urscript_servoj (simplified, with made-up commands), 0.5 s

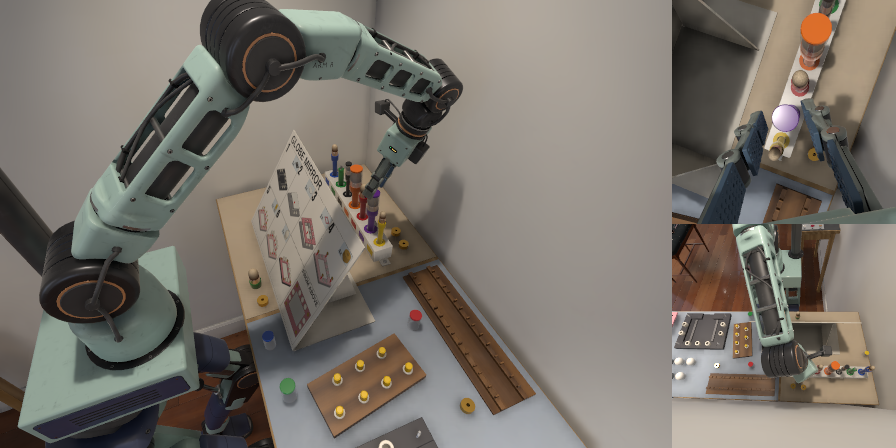R joints -3 42 11 76 13 71 -117, 558 185 191, -19 30 -93, 83 55 1, 42. Torso joints 340. Base. Camera 226 -401 714, 26 67 -70, 93 -37 0
servoj([-0.0478, 0.7270, 0.1994, 1.3254, 0.2212, 1.2386, -2.0372])
rq_move(178)
set_torso([0.340])
set_base([0.000, 0.000, 0.0000])

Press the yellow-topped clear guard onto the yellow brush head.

servoj([-0.1614, 0.6826, 0.2193, 1.3166, 0.2318, 1.2301, -1.8501])
rq_move(192)
